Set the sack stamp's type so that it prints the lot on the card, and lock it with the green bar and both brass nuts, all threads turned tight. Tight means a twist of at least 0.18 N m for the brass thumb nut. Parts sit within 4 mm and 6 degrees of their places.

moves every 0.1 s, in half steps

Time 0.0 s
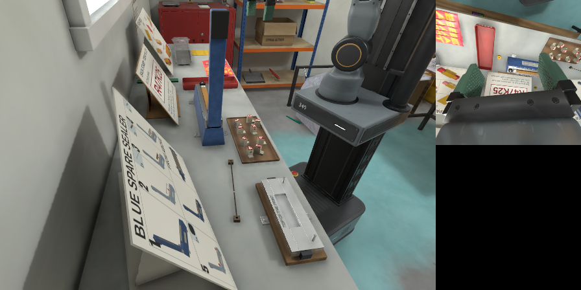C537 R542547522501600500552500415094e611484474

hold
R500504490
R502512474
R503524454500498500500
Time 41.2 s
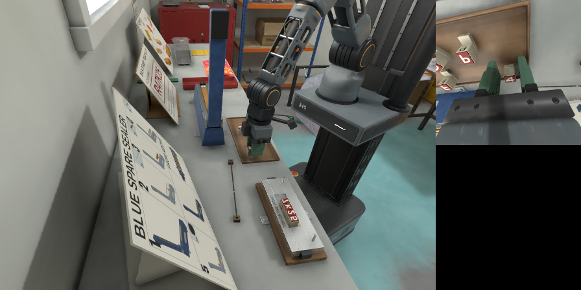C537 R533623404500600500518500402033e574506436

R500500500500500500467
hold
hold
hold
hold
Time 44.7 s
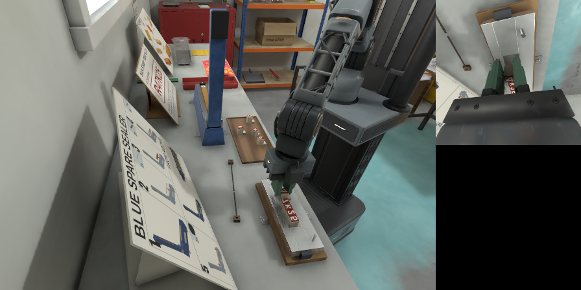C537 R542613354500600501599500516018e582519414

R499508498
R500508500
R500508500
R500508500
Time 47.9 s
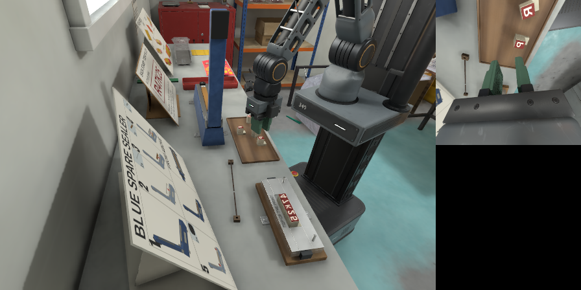C537 R536608416500600499582500557025e583495447

R490514599503482501500
R492528585503486501500
R494536552500490500500
R497536521
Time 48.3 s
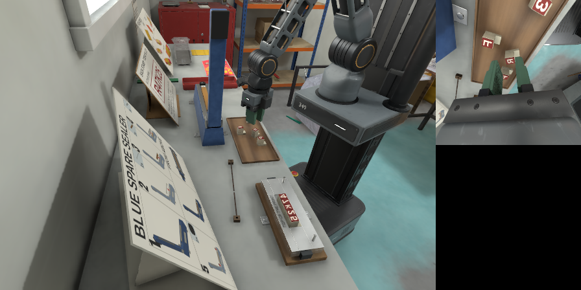C537 R534613433500600499576500565025e580495453

R498524504
R500508500503500501500
hold
hold
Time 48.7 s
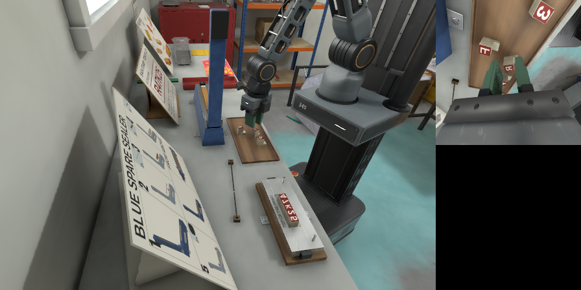C537 R534616434500600500575500566025e578496452

R499508498
R499518498
R499524498
R500524500
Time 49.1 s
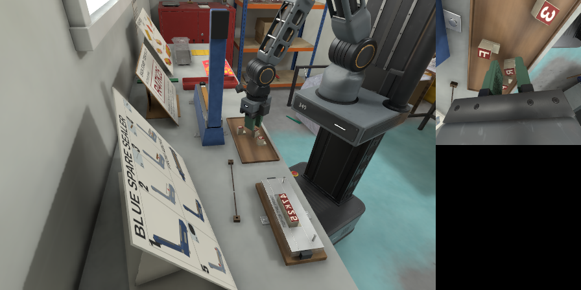C537 R534620433500600500575500566025e576498451

R500520500
R500516500
hold
hold
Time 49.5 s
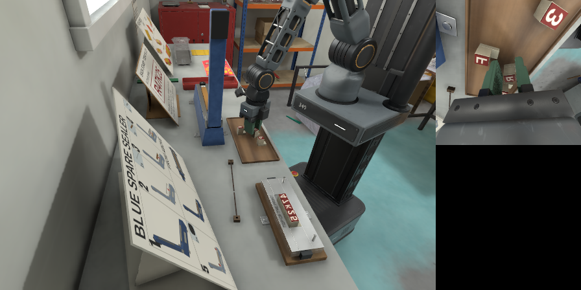C537 R534623433500600500575500566025e574500450

R500500500500502500475
hold
hold
hold
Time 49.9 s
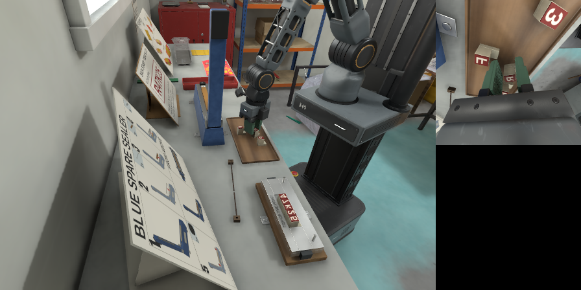C537 R534623433500600500576500565023e574500450

hold
hold
hold
hold
R500484500
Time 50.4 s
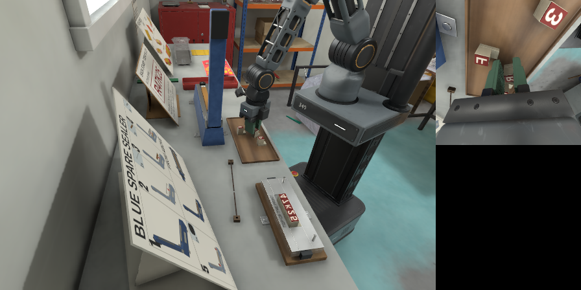C537 R534623433500600500576499565018e574500450

R502464499
R501442494
R502430484500504500500
R503436454500510500500
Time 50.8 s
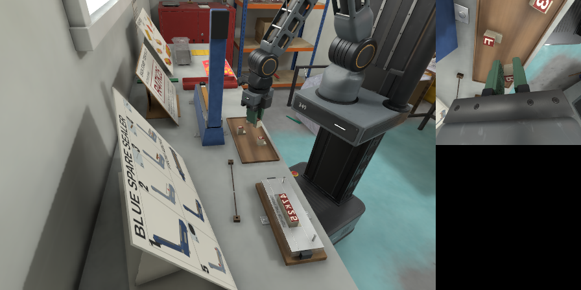C537 R534611432500600500577500564018e582494453

R505454426499514498500
R506476406499518498500
R510494401499520498500
R509500400500522500500
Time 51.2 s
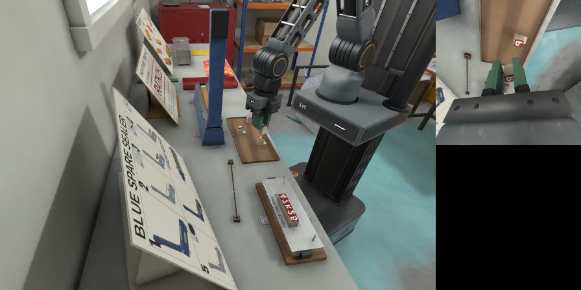C537 R536605411500600501585499552018e585494446

R508500398498524501500
R508502398497524499500
R510502397499526498500
R508502398500524500500
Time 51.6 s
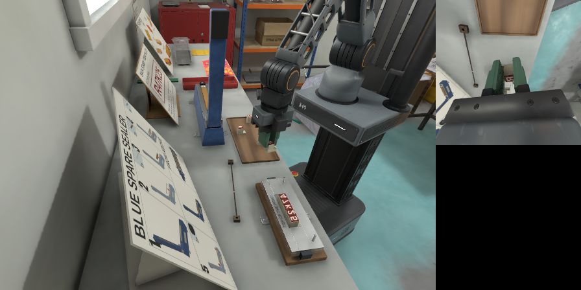C537 R538605388500600501594499535018e584500435

R508500398498522501500
R509500400497522499500
R509502402497520499500
R509512410500516500500
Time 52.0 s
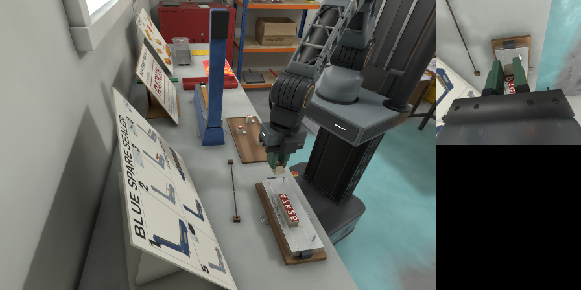C537 R541605367500600500598500520018e583508424

R506524423500512500500
R502532453
R500532483
R501522497
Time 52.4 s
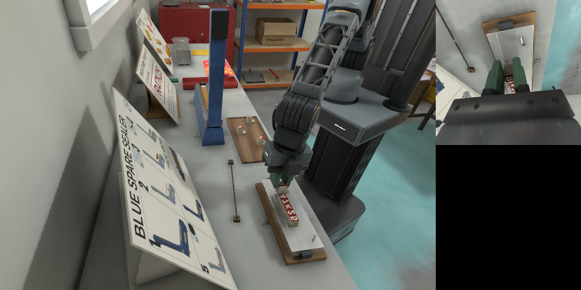C537 R541612358500600500599500516018e582516417

hold
hold
hold
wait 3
R499502498
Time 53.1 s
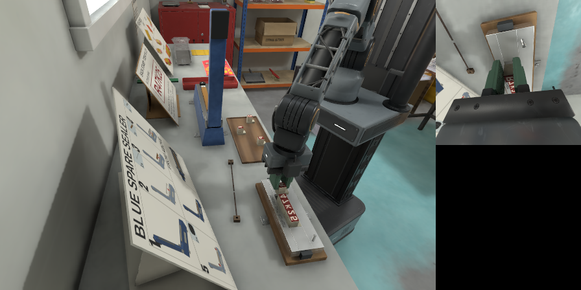C537 R541612358500600500599500516018e582516416

R499506496
R499508496
R501508497
R500508500
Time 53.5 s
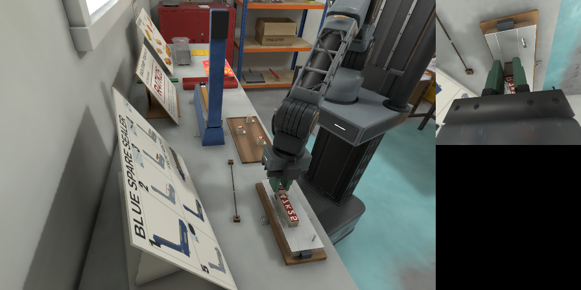C537 R541614357500600500599500516018e582518415

R500508500
R500508500
R500508500
R500506500
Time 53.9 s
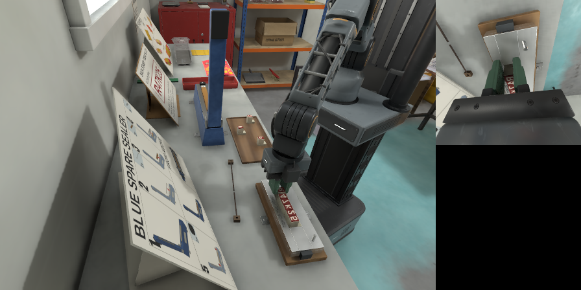C537 R541616357500600500599500516018e581519415

R500506500
hold
R500504500
R500502500500500500512
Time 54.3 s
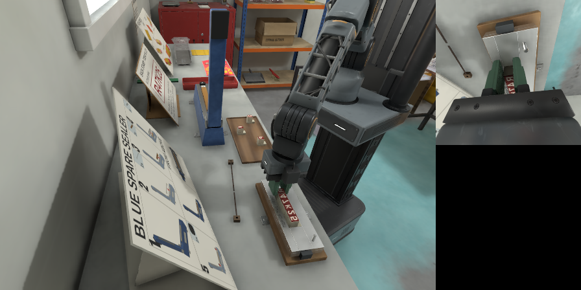C537 R541617357500600500599500516018e581519415

hold
hold
hold
hold
hold
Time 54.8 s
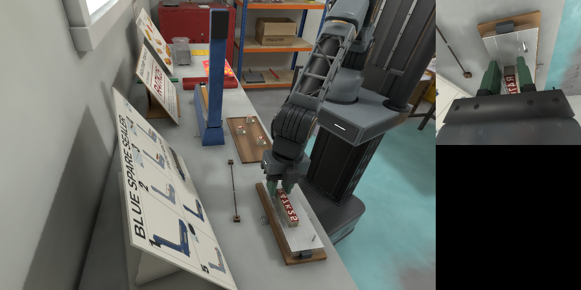C537 R541617357500600500599500516030e581519415

hold
hold
R498482501500500500520
R498464508500502500500
R494456533500504500500
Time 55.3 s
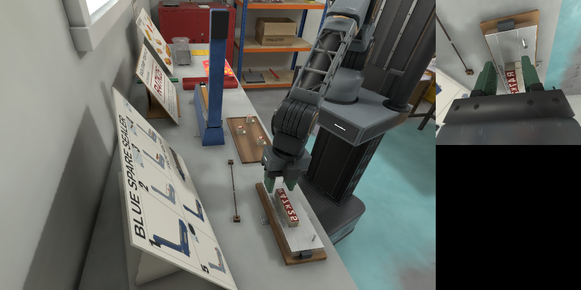C537 R541613358500600500599500516048e582517416

R488460564500508500500
R485472588500514500500
R482484602500516500500
R481490604500518500500
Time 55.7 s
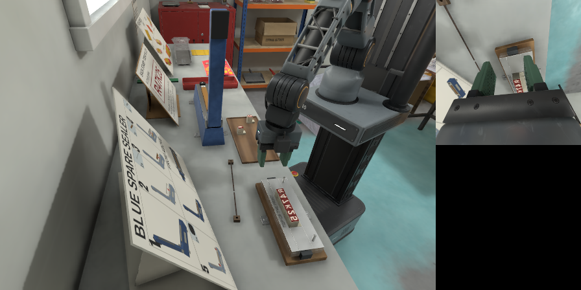C537 R538607375500600500600500507050e582506427

R480492606502522499500
R480492606502524499500
R480492606500524500500
R480490606500526500500
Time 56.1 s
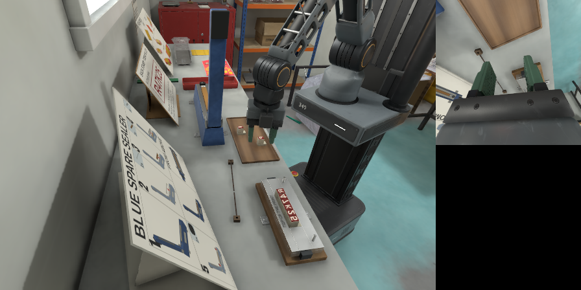C537 R533605398500600499599500490050e582499439

R481490604502526499500
R481492604503526501500
R480492606503528501500
R480492606502528499500
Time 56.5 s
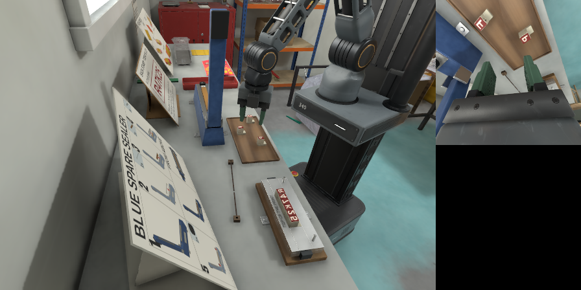C537 R529603421500600500595500470050e583494450

R480492606502528499500
R480490606501528502500
R480490606501528502500
R480492606502528499500
